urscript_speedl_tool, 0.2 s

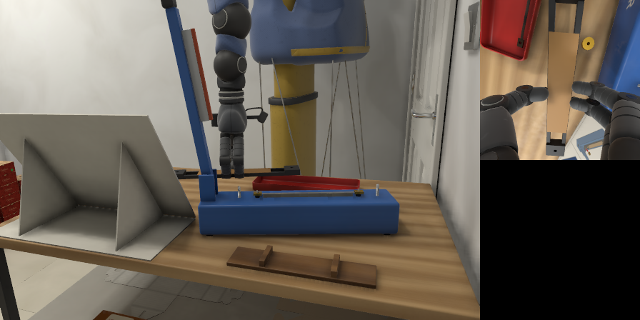R -26 280 879, -1 100 -1, -4 -1 -100, 36, tips 0 -30 158, 15 28 159, -15 28 159. Base. Camera 356, -1 27 96, 100 4 0

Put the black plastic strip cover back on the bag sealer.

speedl(in_tool([0.254, 0.069, -0.103, -0.01, 0.01, 0.08]), a=5)
rq_move(220)
set_thumb([0.000, 0.000, 0.000])
set_index([0.000, 0.000, 0.000])
set_middle([0.000, 0.000, 0.000])
set_base([0.000, 0.000, 0.00])
